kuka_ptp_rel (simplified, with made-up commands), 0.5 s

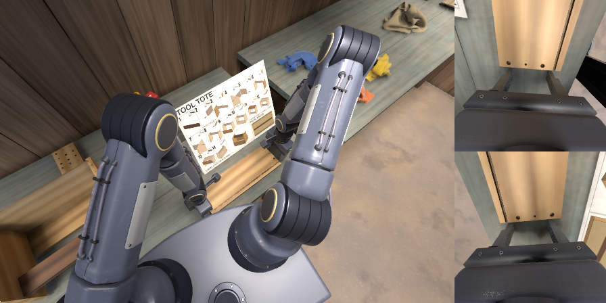R joints 37 48 -7 109 -43 14 -101, 337 -422 13, 0 1 -100, 99 17 0, 71. L joints -50 75 -9 115 -51 7 18, 269 -41 13, 0 0 -100, -98 -18 0, 70. Torso joints 590. Base. Head -27 61. Camera 31 -33 826, 43 -22 -87, -46 -89 0

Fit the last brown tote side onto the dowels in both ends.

R: PTP_REL {A1 -4.27, A2 0.46, A3 -3.21, A4 2.61, A5 -0.38, A6 -2.87, A7 3.34}
L: PTP_REL {A1 1.23, A2 0.46, A3 3.02, A4 -3.10, A5 0.87, A6 3.74, A7 -0.83}
